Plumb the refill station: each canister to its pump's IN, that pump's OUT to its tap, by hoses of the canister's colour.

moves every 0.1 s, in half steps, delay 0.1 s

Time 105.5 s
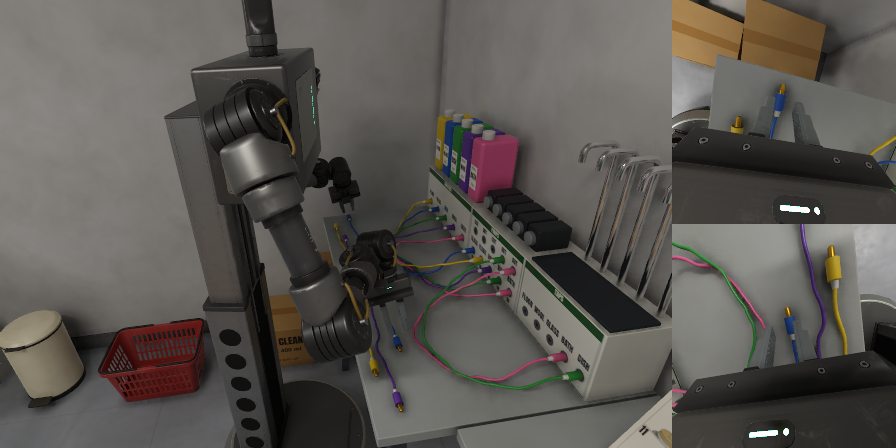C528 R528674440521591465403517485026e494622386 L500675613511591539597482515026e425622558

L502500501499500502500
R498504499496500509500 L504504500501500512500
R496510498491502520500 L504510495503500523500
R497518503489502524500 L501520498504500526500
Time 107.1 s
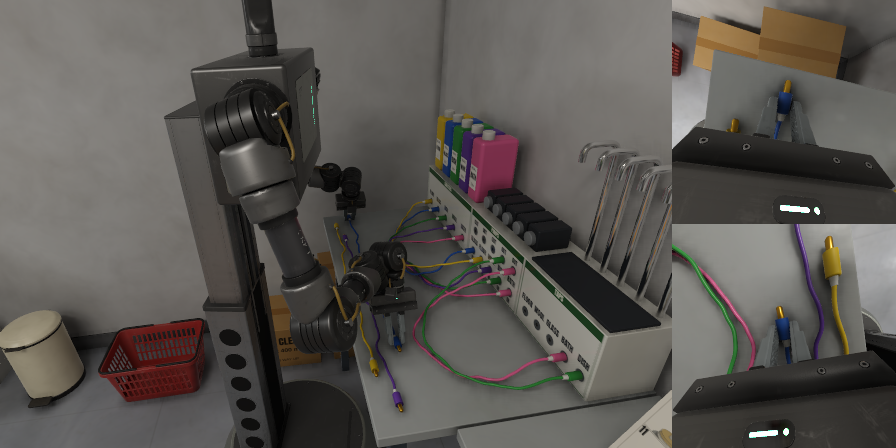C528 R527684439506591458401500485017e487627395 L501684613493591541599501514017e429618583

hold
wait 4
Le501494513
R503492499501496498500 L505492498502504496500
R516462498502480490500 L516460490500520489500
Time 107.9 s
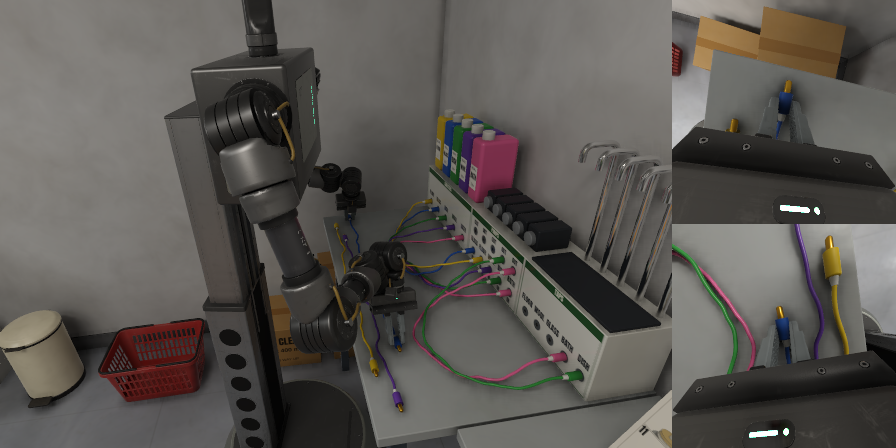C528 R527684440506591458401500485016e487627395 L501684613493591541599501514016e429617583

R531434499506462483500 L532428482501538483500
R547432497506452483500 L550420468499548482500
R560450494505450489500 L567432458500550485500
R573466493503448493500 L583446452500552491500e552568355
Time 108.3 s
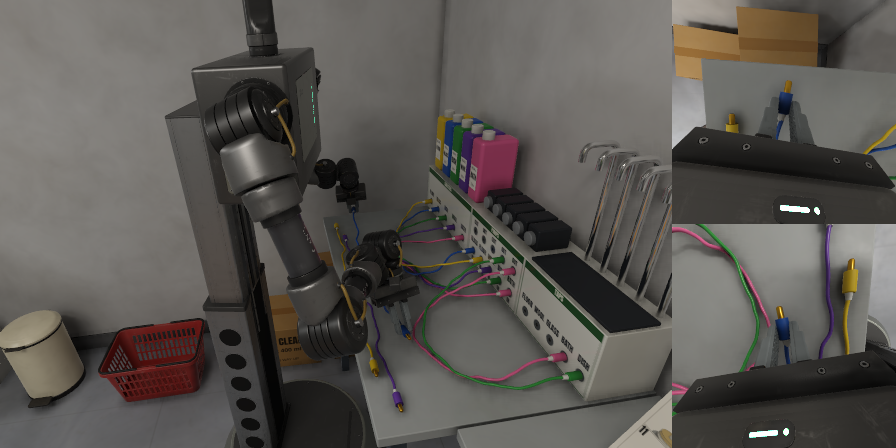C528 R533673439524590464407510464016e493623387 L508672609512591541599491492016e424616578

R583476496502446495500 L592454451500554496500e594572334
R589484498501446498500 L593462443499554497500e615560346
R590488494500446500500 L594464441501552498500e606536410
R586490495500448500500 L594468437502552501500e590522457
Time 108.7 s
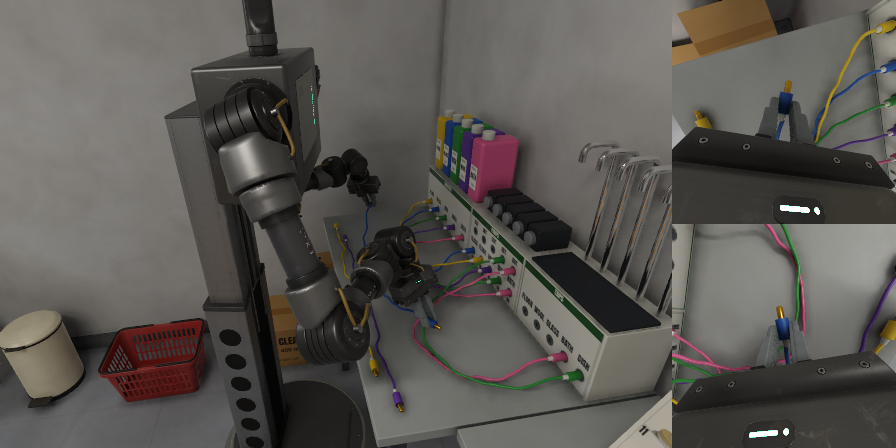C528 R549668439538590478428514432016e491622383 L526662598530590532589486456016e441630547

R586490495499450497500 L596472429501550503500e575514490
R581494490496452498500 L593476421501548503500e563510511
R577496484496456500500 L590478413501546503500e559510515
R572500482496460500500 L587480403502542501500
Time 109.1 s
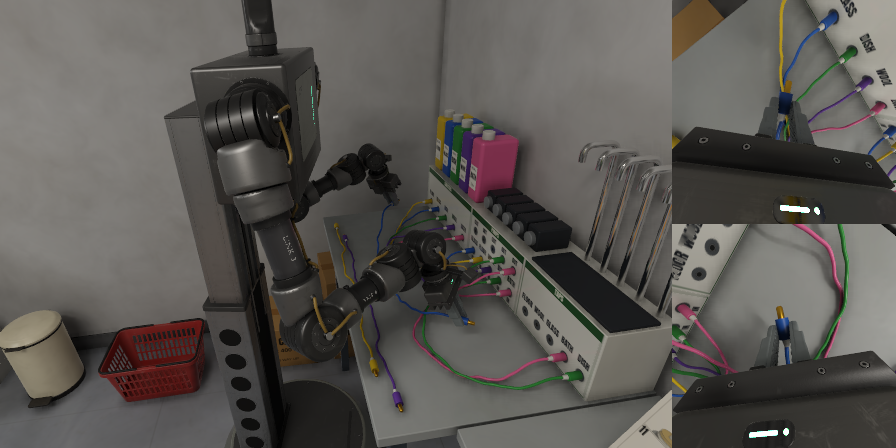C528 R567666437543590492456513411016e481629396 L544656584538590521568488428016e456633544

R566502479496464500500 L580482400504538502500
R559502481493466501500 L572486399503534503500
R555502481493468501500 L567488394503532503500
R551504479493472501500 L564492391504530502500
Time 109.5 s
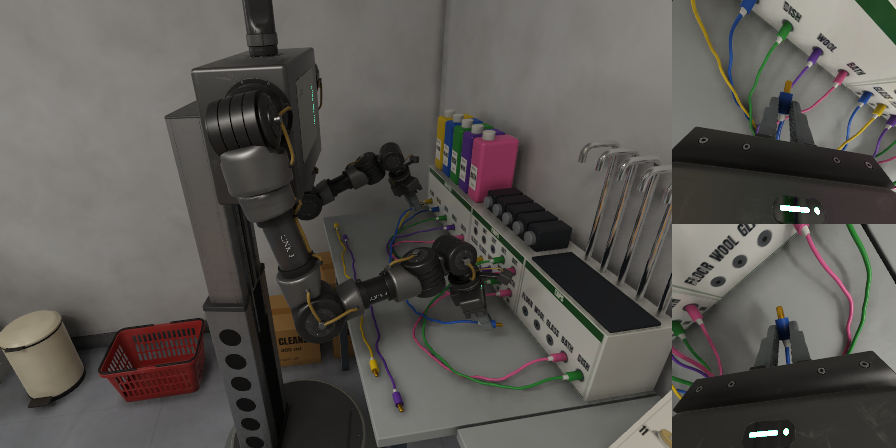C528 R581666433543590501482509402016e484631411 L561653565541590513546492412016e468634551

R548508480493474501500 L562496392505526502500
R548510480493474501500 L563498390505526502500
R548514480494476499500 L562504396505524502500
R548522482494480499500 L558512405504522502500
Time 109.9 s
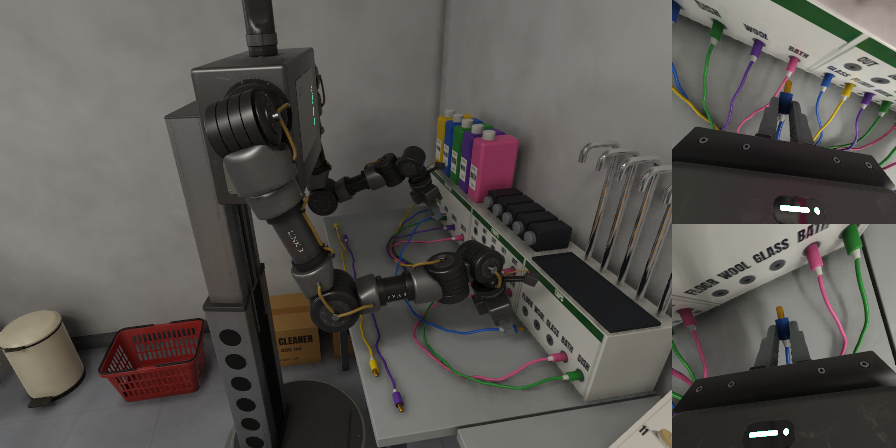C528 R591667429542591504501504400016e493628415 L574652543541591509528497404016e483633556

R542528484495484498500 L551518424504518502500
R533528491496488498500 L537524451500512500500
R520524496 L522524475
R509512500500498500500 L509516489498502499500
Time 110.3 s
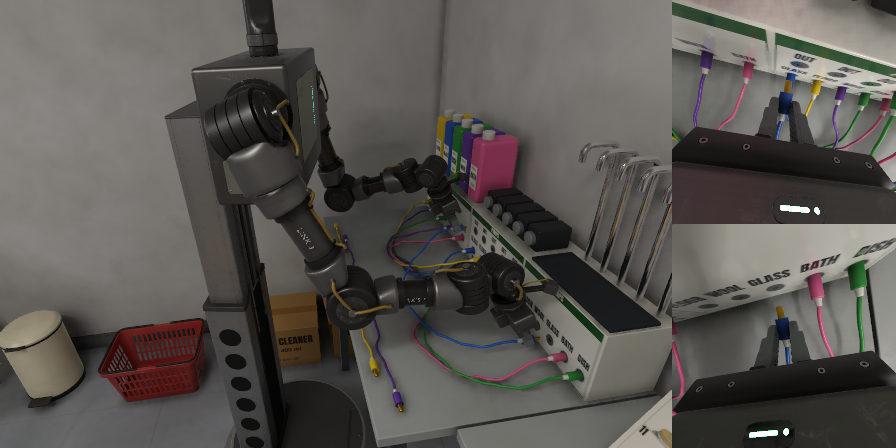C528 R600673426542590506514500401016e501625412 L585655528541591507515500401016e496630556

R500504500
hold
hold
hold
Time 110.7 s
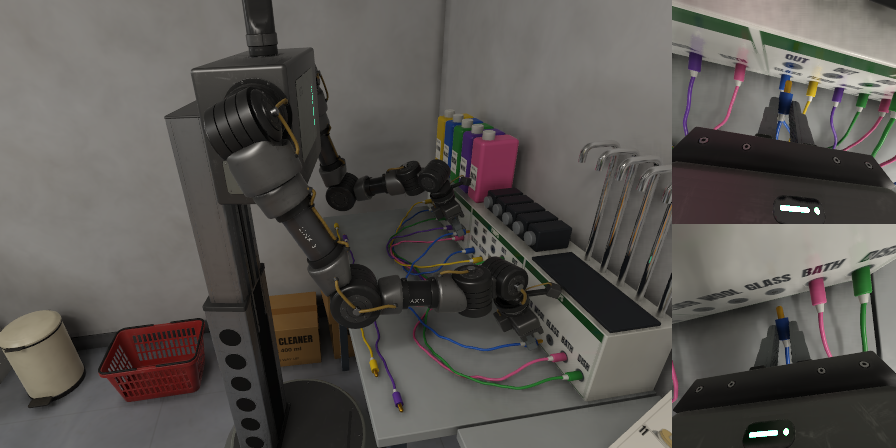C528 R601675426542590507515500401016e502624412 L586657526542591506514500401016e497630556

hold
hold
hold
R509500504 L513500501
R519502506499500502500 L523500502
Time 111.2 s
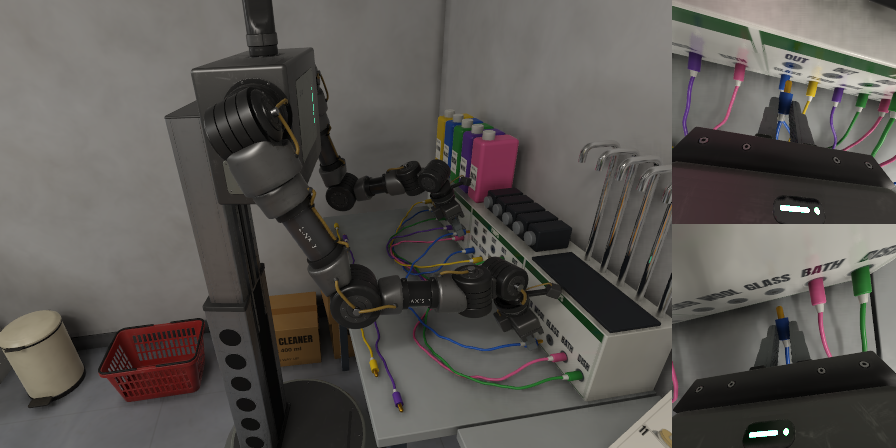C528 R601675426542590507514500401016e502624412 L586657526542591506514500401016e497630556

R524502506 L525500503
R520500505 L519500502
R514498502 L514500502
R513498501 L513498501
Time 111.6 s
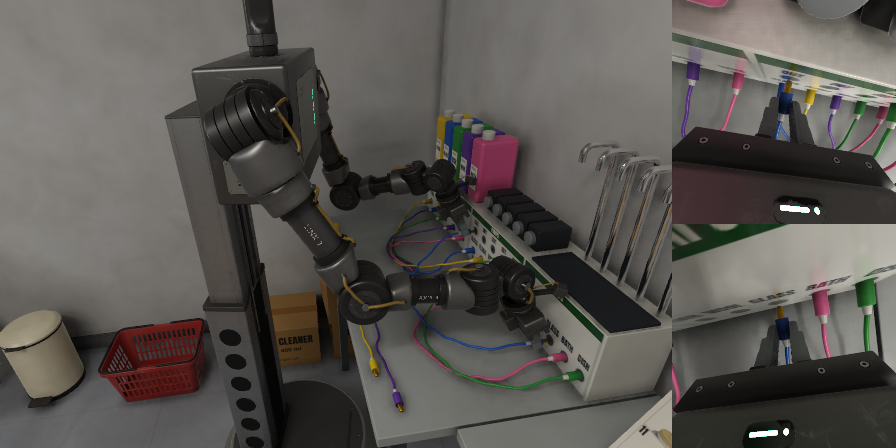C528 R605675427541591506514500401016e506622412 L590657527542591506514500401016e501629555

R514500502 L514498502
R519500502 L521498503
R524500504 L527498503501500498500
R531500505499500497500 L531500503
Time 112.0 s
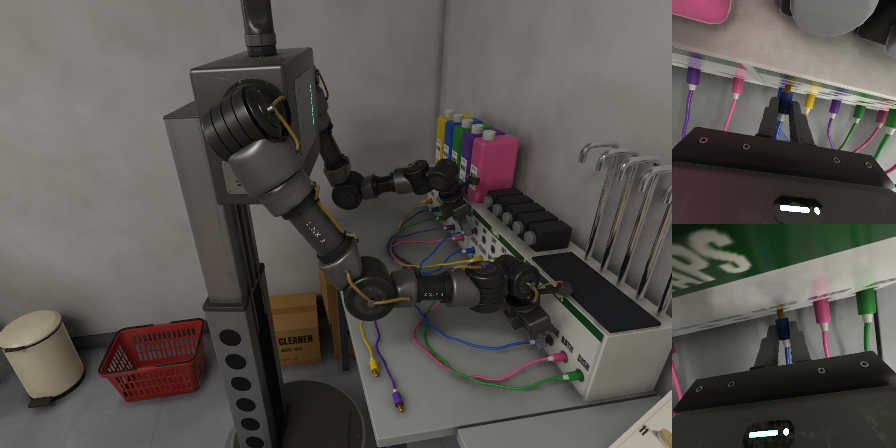C528 R607675427541591506514500401016e509620412 L593657527541591506515500401016e503628554

R532500506 L535500505
R537500506 L540500505
R534500507
R526500505 L529500504
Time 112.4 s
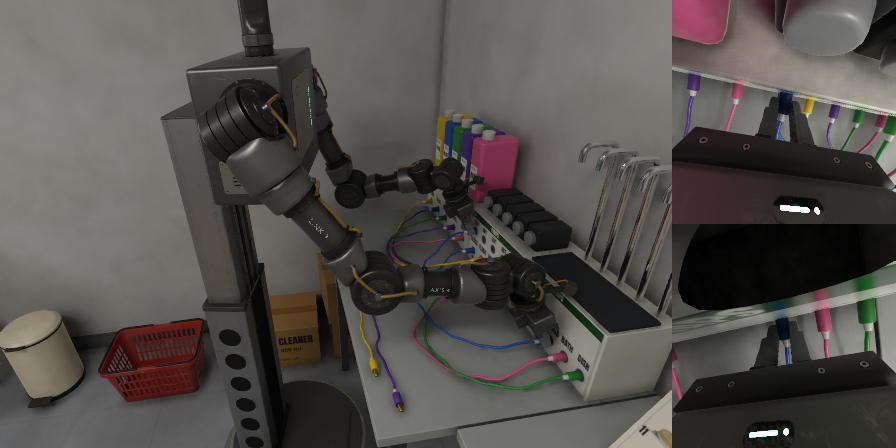C528 R610675427540591505514499401016e514617413 L595657528540592507514501401016e506627553

R514500504 L516500503
R501500503 L504500500
R499500502 L500500500
R499500502
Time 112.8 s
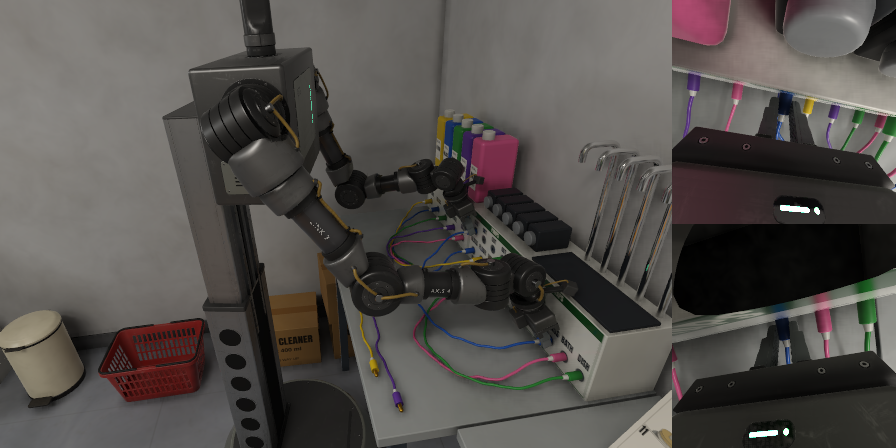C528 R610675427541591505514499401016e512618413 L595657528540591506515501401016e505628554

hold
R500498500 L503500499
hold
L503500499
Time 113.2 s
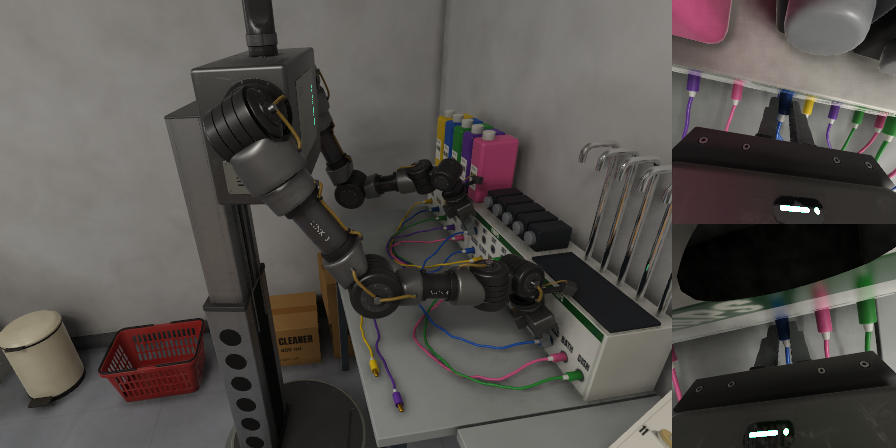C528 R610675427542591505514499401016e511619412 L595657528542591506515500401016e505628555

L500500500500500500500
hold
hold
hold
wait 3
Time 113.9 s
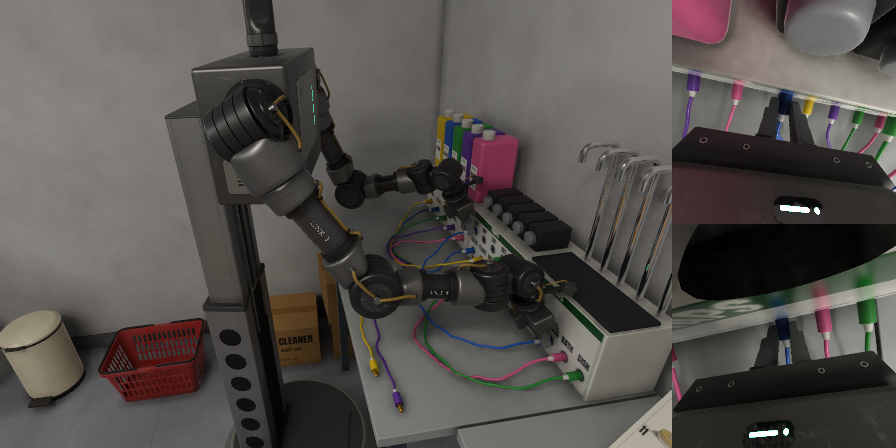C528 R610675427542591506514499401016e511619412 L595657528541591507515500401016e505628555

hold
R498498499500500500510 L500500500500500500510
hold
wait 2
R497496501 L496494500
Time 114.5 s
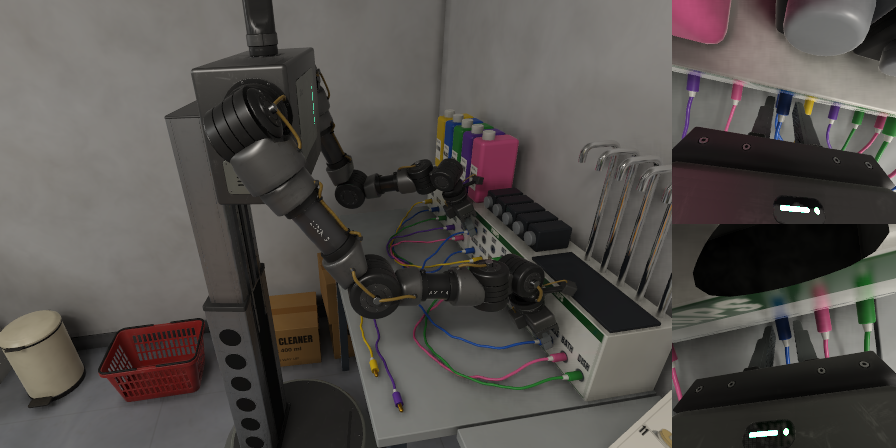C528 R610675427542591506514499401026e511619412 L595657528541591507515500401026e505628555

R491478500 L490476498
R479460497502502501500 L478462499498498499500
R457458489504510500500 L458468512496490498500
R435466479506520501500 L430484528494480499500
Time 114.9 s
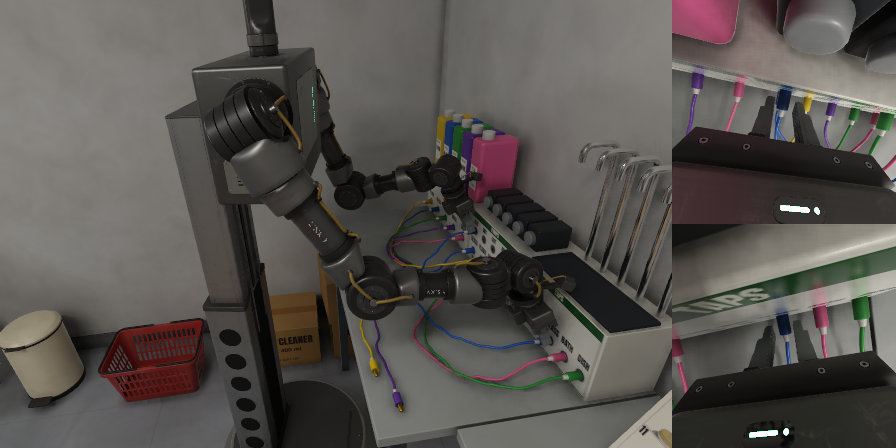C528 R608671427542591506514500401026e509620413 L593653527542591506515500401026e503628553

R414474472510530502500 L403502544492470499500
R400480468512536503500 L387514552490464498500
R392492467513540501500 L381524556488462497500
R393498465511542500500 L381530556487460499500e385500571
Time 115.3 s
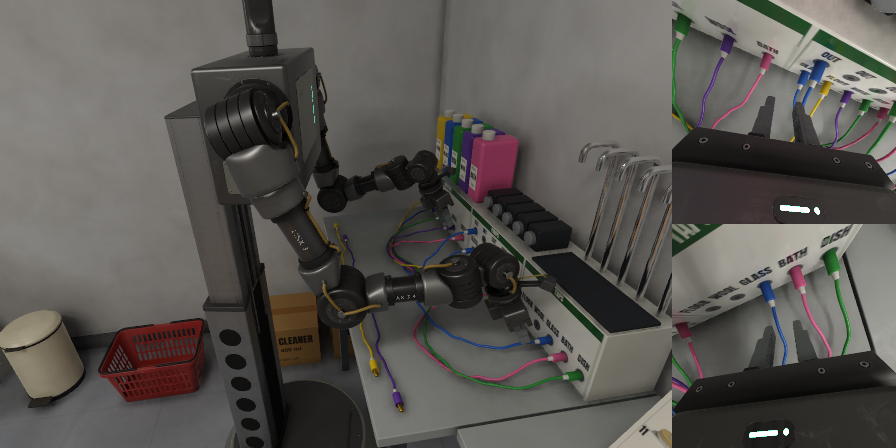C528 R592665422542591504495507400026e493628416 L575652535541591509533494406026e487632559

R394504463511544500500 L383534555490458498500e394484589
R394506463509546500500 L383534555493454497500e410468608
R394508463506550501500 L382532557495452498500e427452623
R394510463504552500500 L380532558494448499500
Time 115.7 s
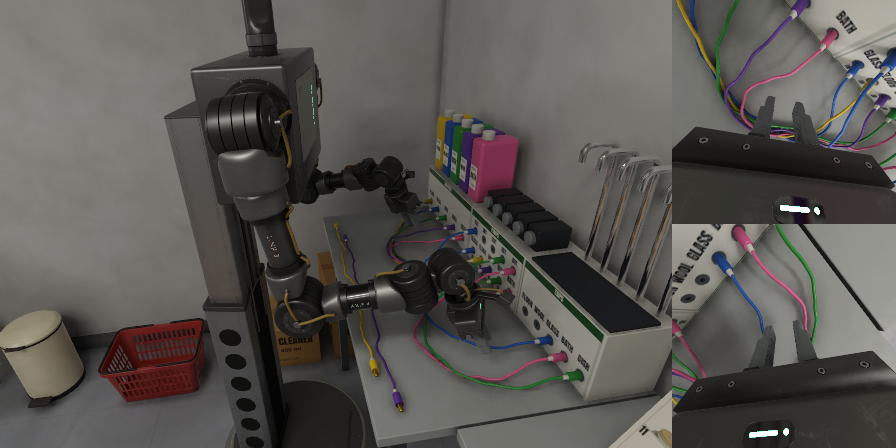C528 R570665415542591498465514407026e472634415 L551658546540590514559486421026e465629578

R394512463504554500500 L381530556494446499500
R396514464504556500500 L382528552496444500500
R399516466504558500500 L387526552497442501500
R404520465502558501500 L392528550499442502500
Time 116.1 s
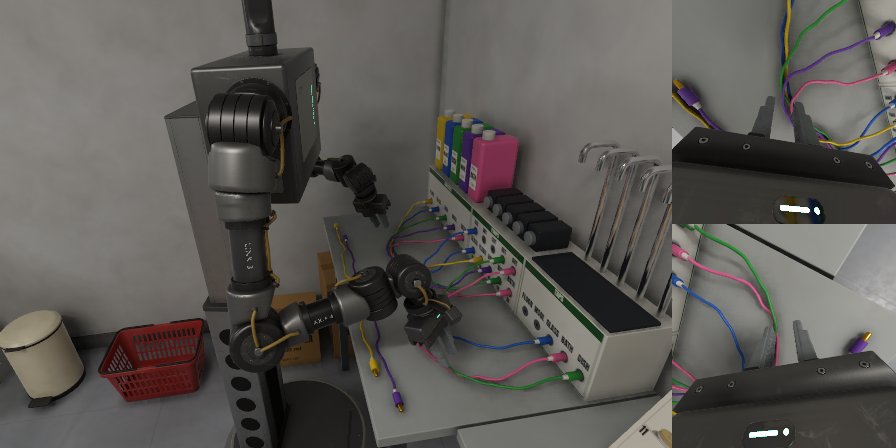C528 R548666408540591485433517428026e455629388 L526664558534591525584482449026e456617600

R411520469501558503500 L399528549499442502500
R420520473501556503500 L410526545499442502500
R435518479502552501500 L427526535499448502500
R452518485502544501500 L445524526500456500500
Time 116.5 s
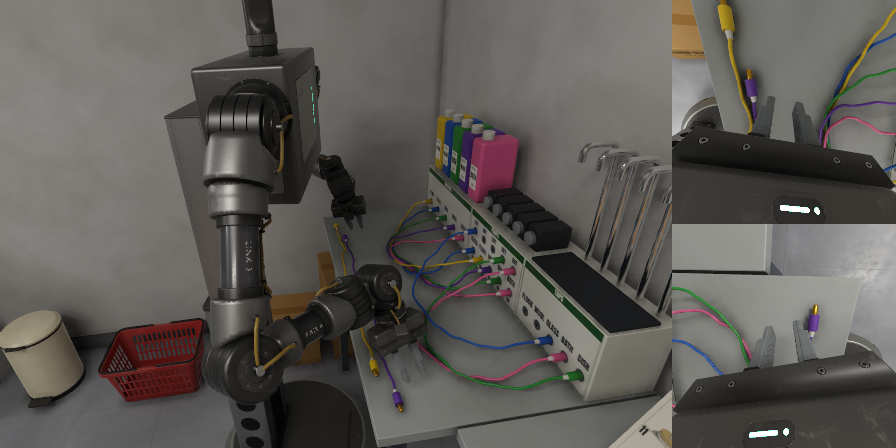C528 R529670401530591471410517461026e458616362 L505670568521591535598482487026e448609608

R473516492502532501500 L467518514500468500500
R488512497501522503500 L486512507502478501500
R498506499500512500500
L500502500500496500500
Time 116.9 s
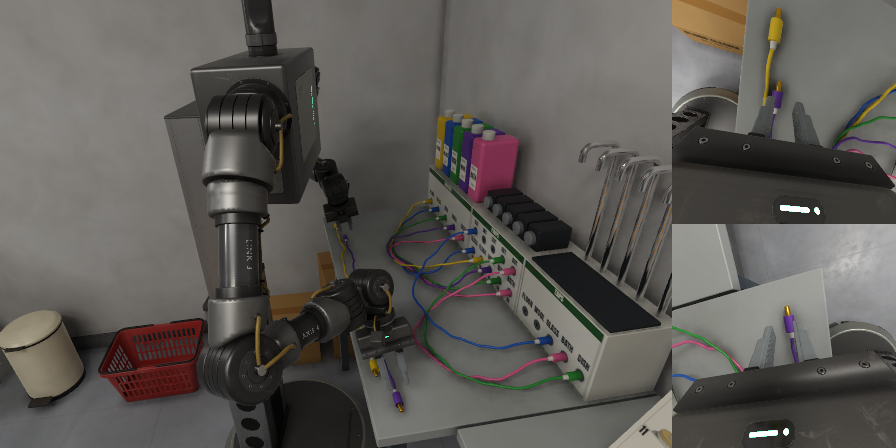C528 R522673399522591466403517484026e458616361 L497673571512591539598482512026e443608607

hold
hold
R501504498495500511500 L499506502501500512500
R499512497490500522500 L499512502503498523500
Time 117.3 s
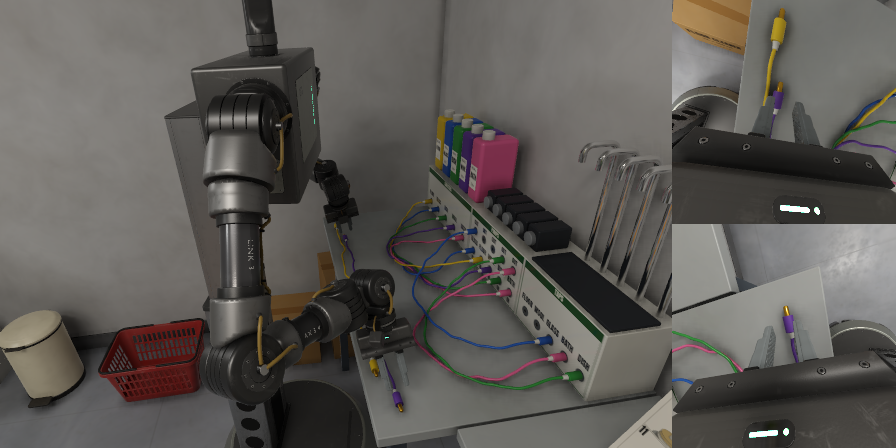C528 R522674399521591465403518486026e458616361 L497674571511591539597482514026e443608607

R500522500489500526500 L496522500503496528500
R500528500491502520500 L498528499503498523500
R500532500494502513500 L500534500502498514500
R500534500 L501534503
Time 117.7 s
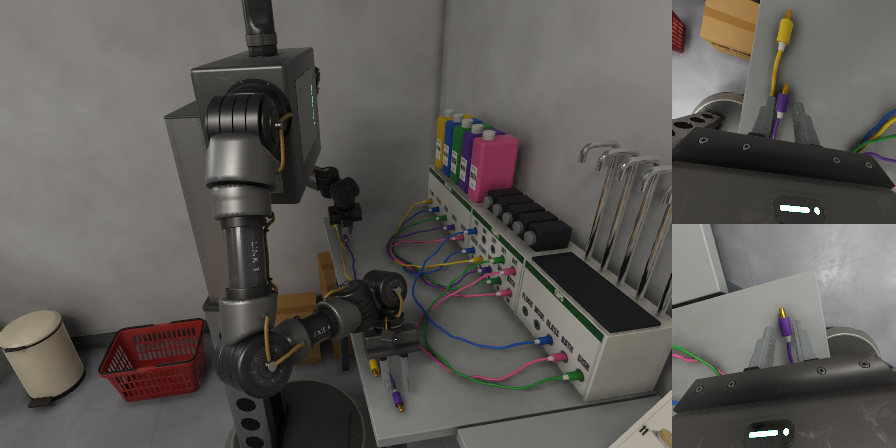C528 R522678398508591459401502486026e461621369 L497678572495591541599498515026e438615594

R500526500 L499528502
R497518501 L500518500
hold
R500504500
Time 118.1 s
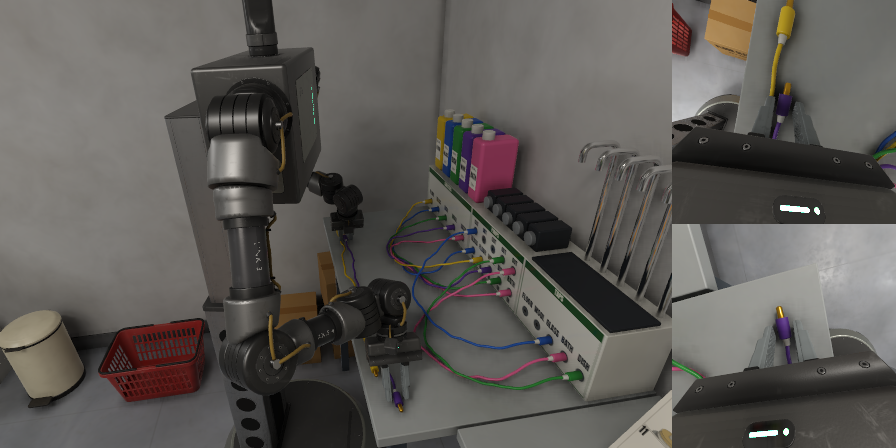C528 R522683398505591458401499487026e461622371 L497683572493591542599501516026e440617593

L500506500
R502500501500500500474 L500506500498500499474
hold
hold
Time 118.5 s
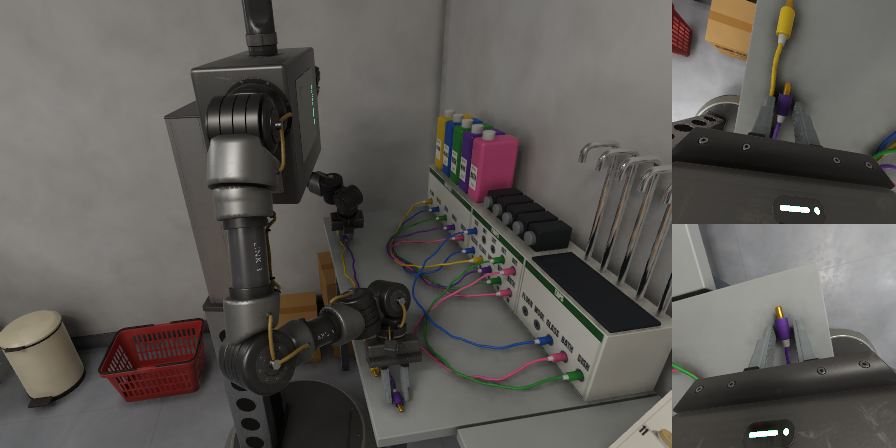C528 R522684398505591458401500487026e461622371 L497683572492591542599501516026e440617593

hold
hold
hold
hold
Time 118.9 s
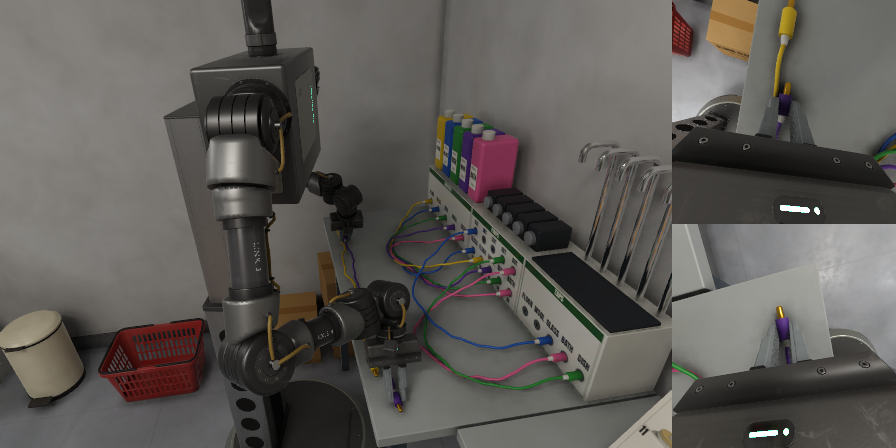C528 R522684398505591458401500487016e461622371 L496683572492591542599502516016e439617593

R516464507502478490500 L523468493501520487500
R537430515505458480500 L544432485501542478500
R561426521506448481500 L566420475498554479500
R575446527506446487500 L583434463498556486500
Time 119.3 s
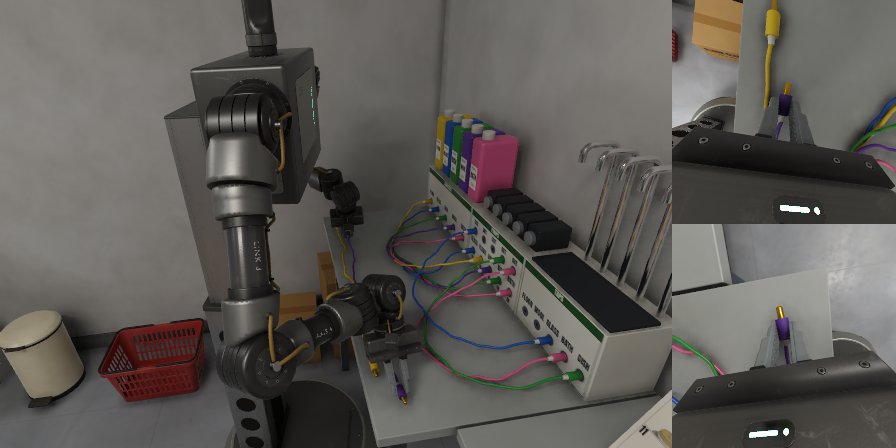C528 R525677399517590461404506473016e463619365 L501677570505590543600494502016e444614600

R586464532505442494500 L599448455498556490500
R596474535503442497500 L607460452498556495500
R601484539501442498500 L613468448498558499500
R605486540499442497500 L617470445500558500500
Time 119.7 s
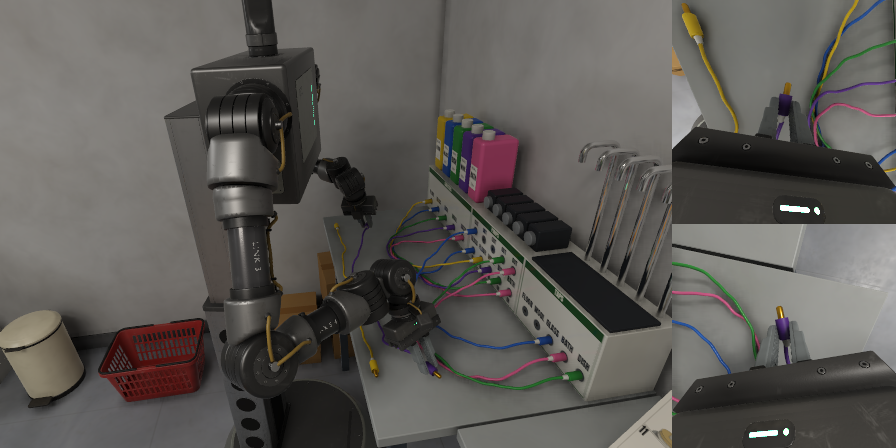C528 R542668406535590475422513438016e462622371 L519665562527590535592487464016e455616601

R602492541498444499500 L617472439500556500500
R596494541498448499500 L614474433500554500500
R592496544497450501500 L610474422502552501500
R585498545496452500500 L604474415504548502500
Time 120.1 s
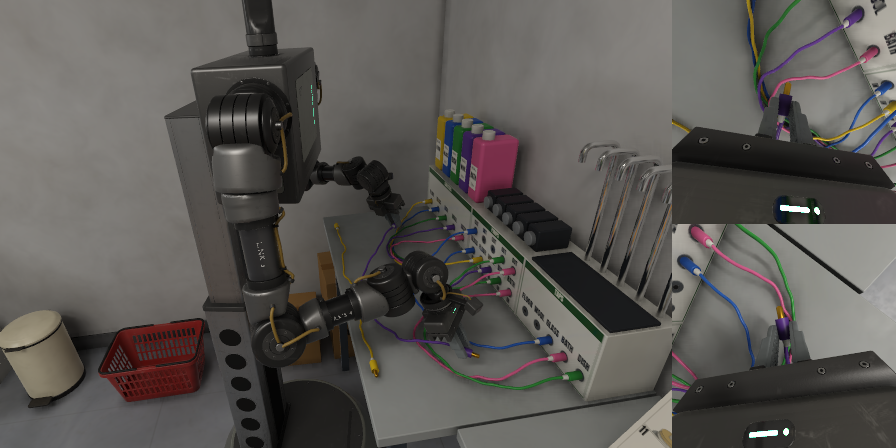C528 R563666414542590490452513413016e466632399 L543660550537590522571487431016e465626587

R578500546495456502500 L598476408505544502500
R571500547493460501500 L592478403505540502500
R564502548493466501500 L585480398505536502500
R557504548493468501500 L579484397505532502500
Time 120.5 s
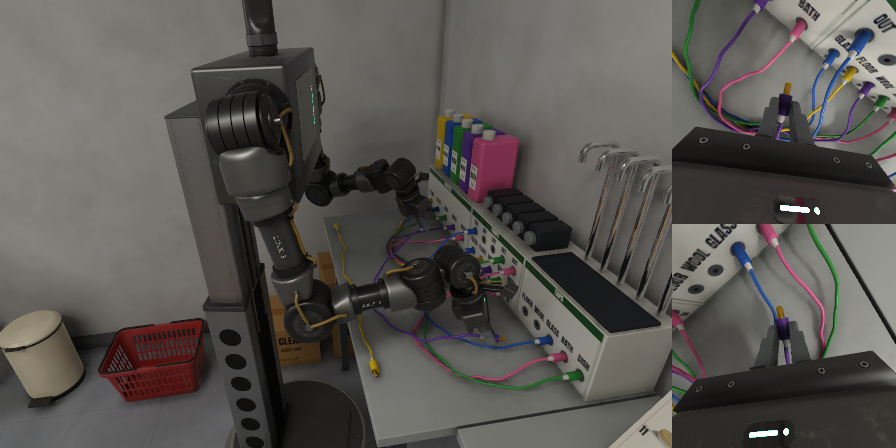C528 R579666424543590500482509402016e481632412 L563655531541591512546491412016e482631568

R556508547493470501500e565480501 L576486394507530503500
R554514546493472501500 L575492396508528501500
R552522541494474499500 L570500407506526501500
R547528537496478498500 L562510425504522502500
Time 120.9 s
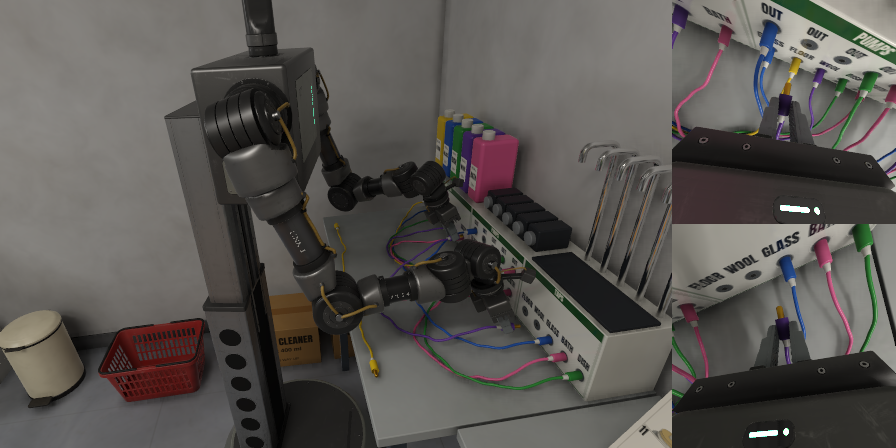C528 R591668433542591504503503400016e494628413 L580652510541591509526497403016e503629553

R537530525496486498500 L546520451502516501500
R524526515498492499500 L529524476
R509516504 L512516492
hold
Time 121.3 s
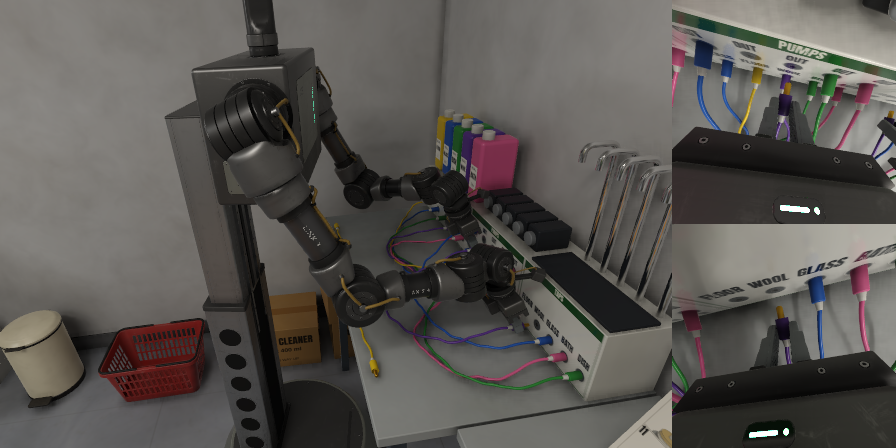C528 R599674439541591506515500401016e503624412 L590656499541591506515500401016e513624547

R498500499
hold
hold
L499502502
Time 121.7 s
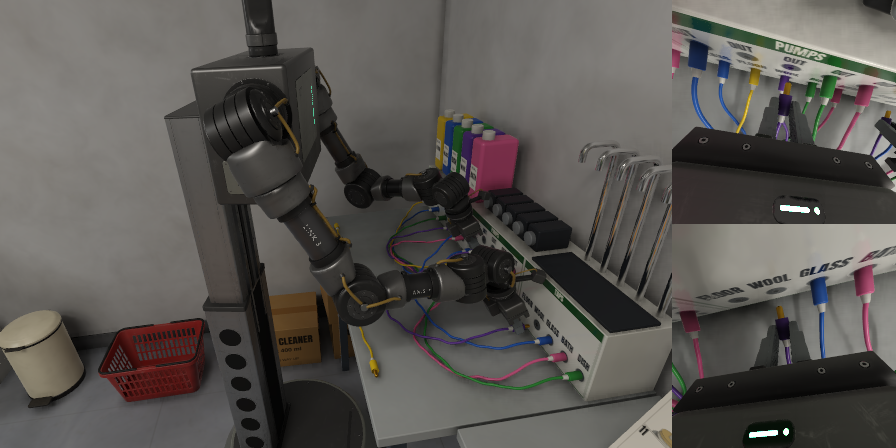C528 R599675439541591507515500401016e503623412 L591656498542591506515500401016e514624547

hold
L497502501
R497500501
hold
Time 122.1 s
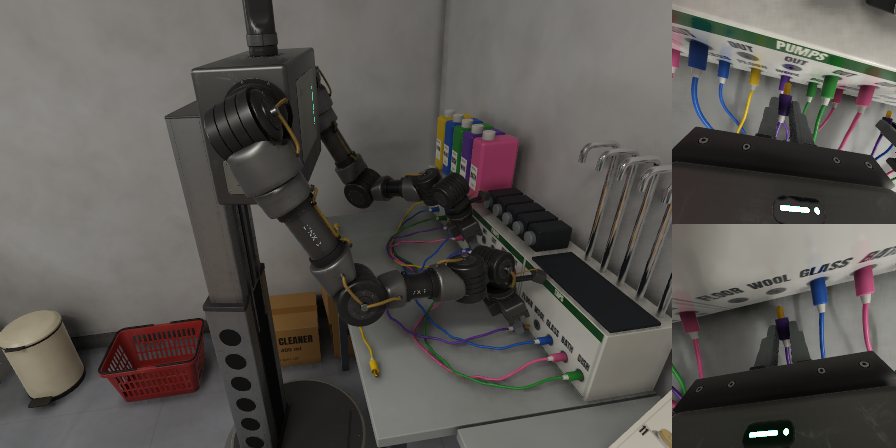C528 R599675439541591507515500401016e503623412 L591657499541591506515500401016e514624547

hold
hold
R513498501 L513498501500502500500
R521498503498502499500 L524496504
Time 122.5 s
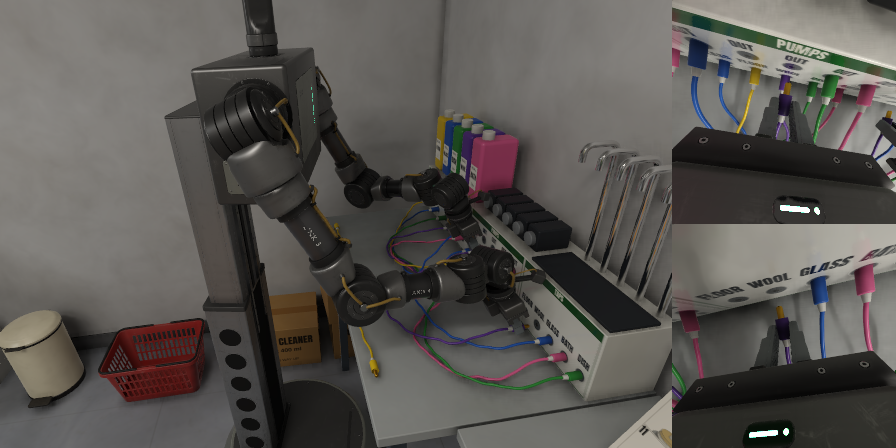C528 R599675439541591507515500401016e503624412 L591657499541591506515500401016e514624547

R523498504 L526496505
R518500504 L521500503
R514500502 L515500500501500498500
R514498502 L513498501
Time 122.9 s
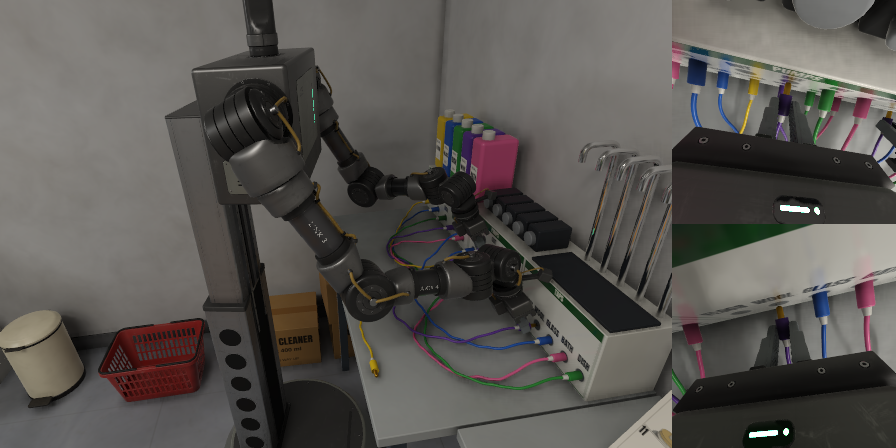C528 R604675440542591505514499401016e507621413 L596657499541591506514500401016e516623546

R516498503 L514498502
R518498504 L519498502
R524500504 L527498503
R531500505 L531500503
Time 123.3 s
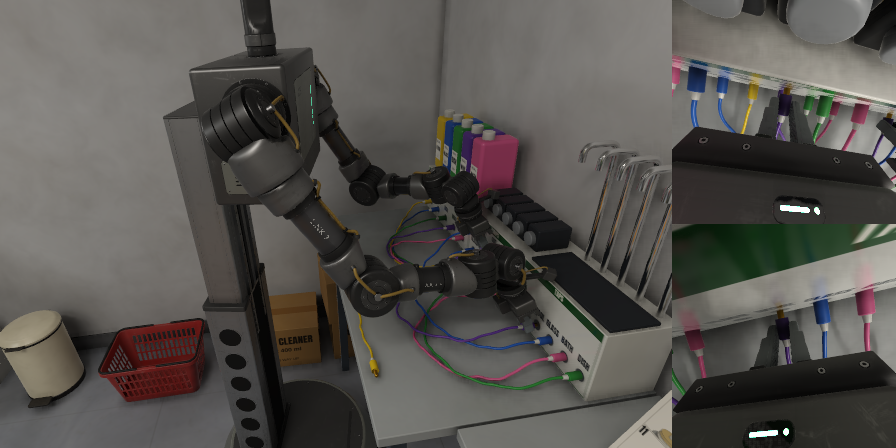C528 R606675440541591505514499401016e510620414 L598656500541591506514500401016e518621546

R532500506 L533500504
R537500506 L538500504
L533500504
L530500502
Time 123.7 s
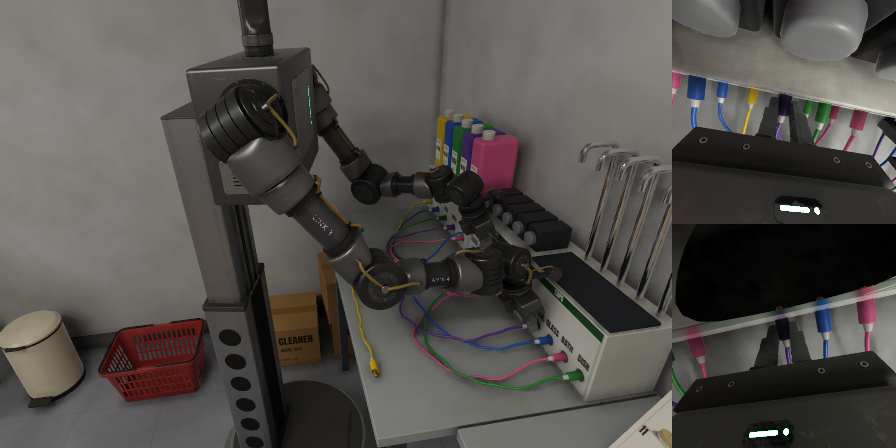C528 R608675440540592505514499401016e514617415 L599656500540591507514501401016e520620544

R513500501 L517500501
R500500500 L504500500
R497500501 L500500500
hold
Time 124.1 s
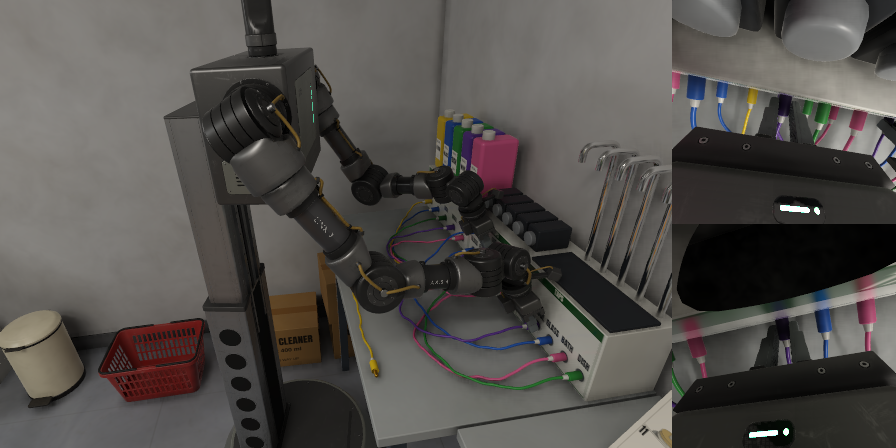C528 R608675440541591505514499401016e513618415 L600656500541591506514501401016e520621545

hold
R501500503500500500510 L503500499501500498510
hold
hold
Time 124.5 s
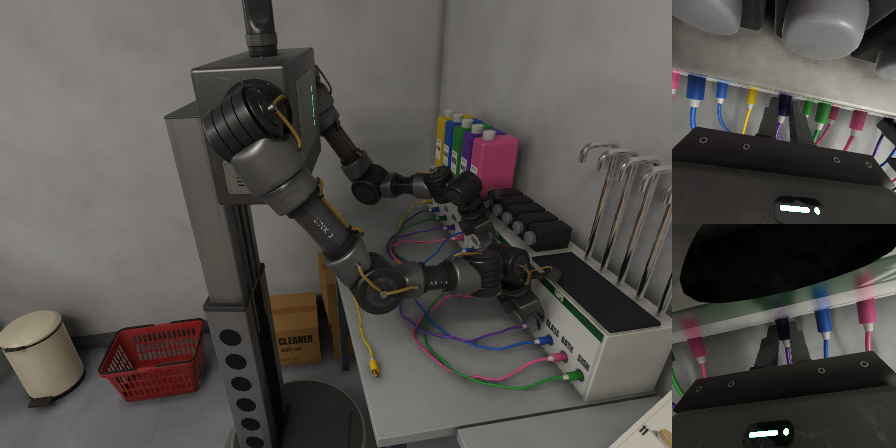C528 R608675440541591505514499401017e512618414 L600656500542591507514501401016e519621546

R500500500 L502500501
R496496498 L497496501
R488478497 L489478500
R477460496 L478462501497500501500
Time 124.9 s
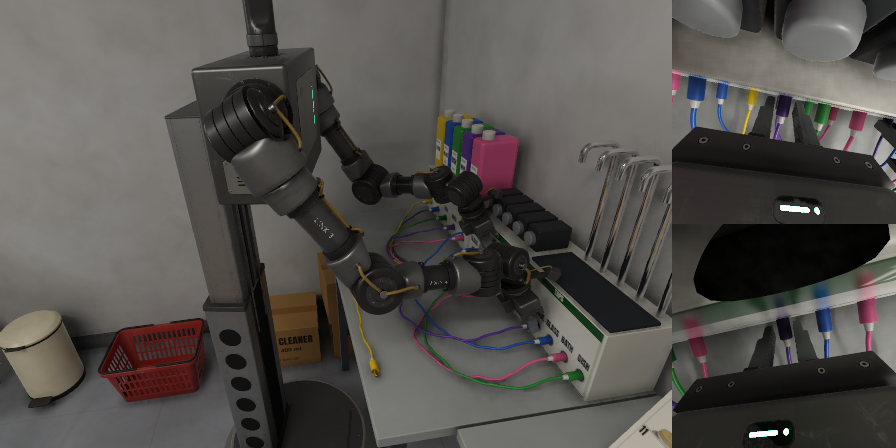C528 R608674440541591505514499401026e512618414 L600656500542591507514501401026e520621546

R464460493503506499500 L461466520496494500500
R449470490506514501500 L443484544493488501500
R433478488508522501500 L422498566489484500500e411542522
R422480489508526501500 L411504576487482499500e393542524
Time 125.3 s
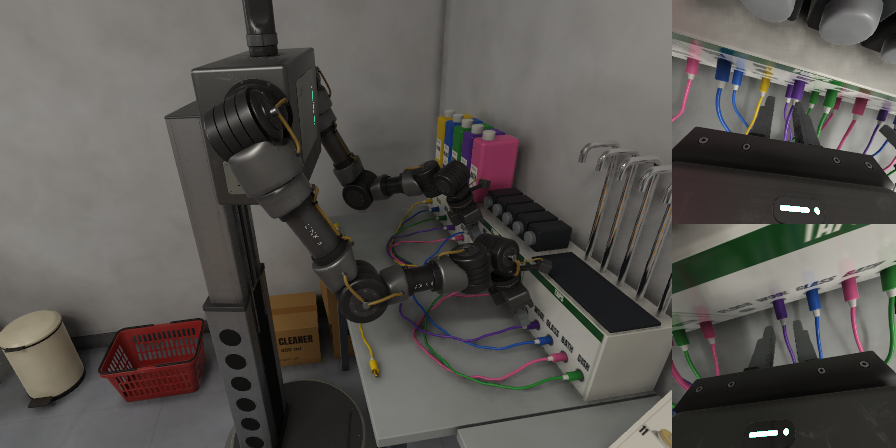C528 R600667439542591505508502400026e505623414 L591650505541591505519496402026e512625546

R414486486508528501500 L404512582487480499500e379538529
R415492484508528501500 L404518582487480501500e377530530
R418498483508528501500 L405524584487480501500e371522530
R421500486508528501500 L410526582487480499500e371512523
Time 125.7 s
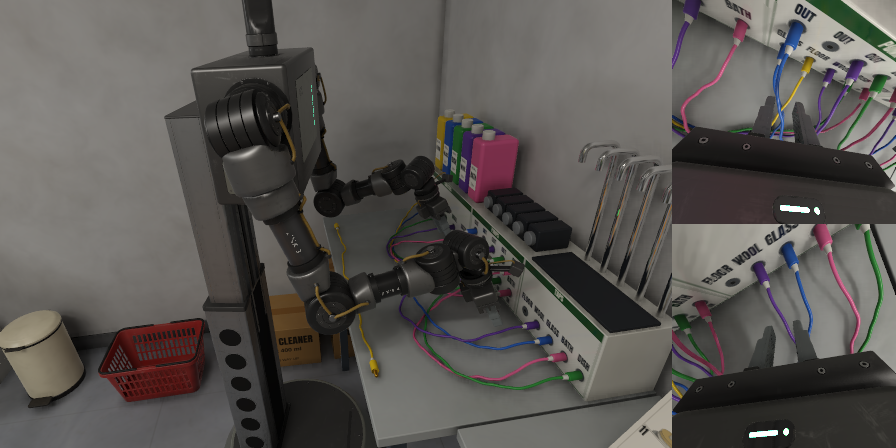C528 R583664436542591503489508401026e489630414 L571653522542591501532486406026e488633551

R421502486506530501500 L407526585490476498500e368504522
R419504485507532499500 L408524583490474498500e370494516
R418506483507532499500 L408524583490470498500e374484511
R420506484506534501500 L408522583492468499500e377476502
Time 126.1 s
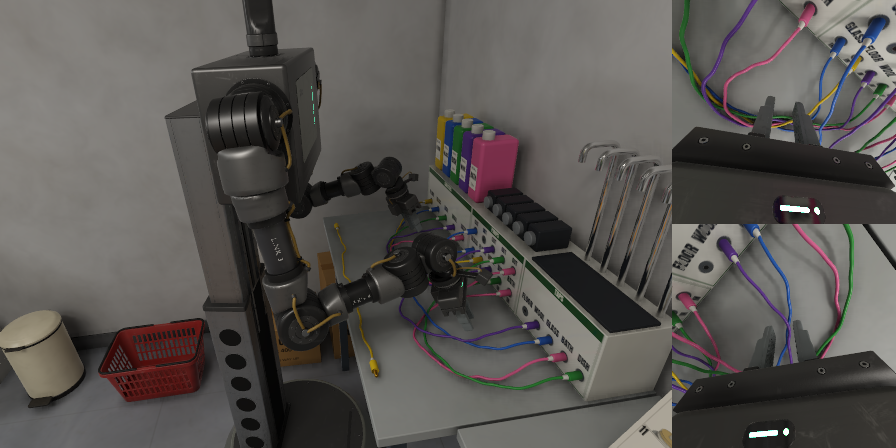C528 R566664433542591498468513406026e474633407 L552658539543590500547478414026e461634554

R420506484504536500500 L407522585494464499500e380470488
R423506485503534499500 L413520581494464499500e393468461
R442506487502528501500 L434514565496470498500e423472461
R462506492502520501500 L453510547500480500500e450480484
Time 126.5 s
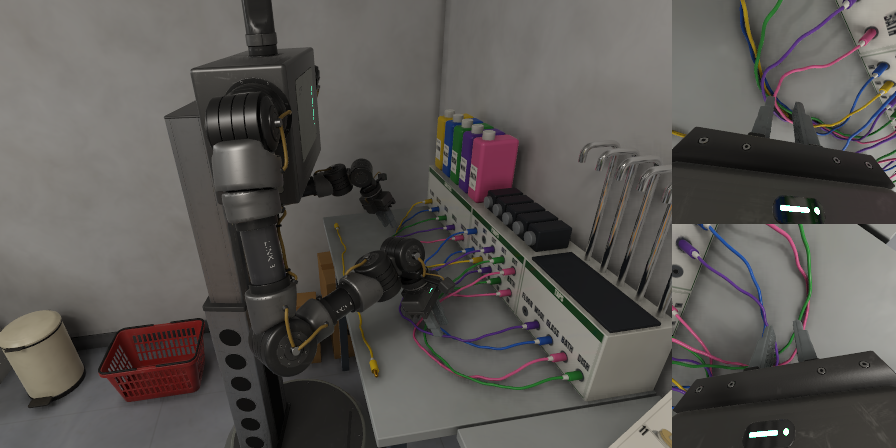C528 R550665430542590490446516417026e469629386 L534663555543590506566473429026e436628548

R474504495502514501500 L469506539500484500500e467484540
R475504497502512501500 L475506537498486499500e478480608
R474502499502512501500 L473506532498486499500e481472645
R469502497500514500500 L464508532498484499500e522456714
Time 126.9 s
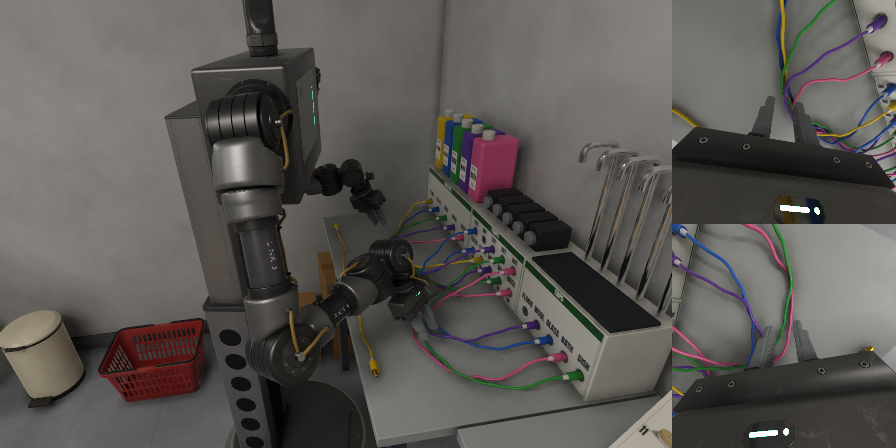C528 R544666428540591487438517424026e470625378 L527664562542590511573473437026e428624555

R451506491500524500500 L440512550497472501500e528432716
R432510485502536501500 L408520577498456504500e513406710
R422514483502544501500 L393524597498446504500e488396653
R414514486501548503500 L399522593497444501500e479404605
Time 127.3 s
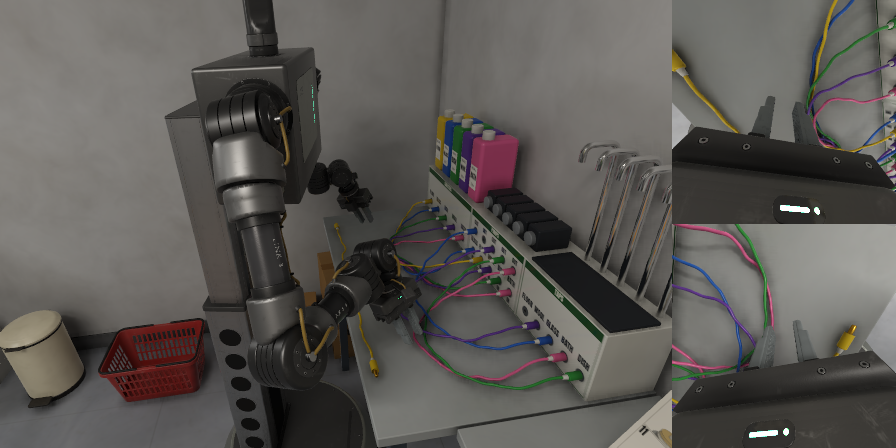C528 R533668426537591480424518438026e474620370 L514666573538591518585473456026e429611593

R417514485501548503500 L407520585497444501500
R423516485502550501500 L415520578497444501500
R439518486500546500500 L432520564497448501500
R456518491499540502500 L450520548499456502500e509464533
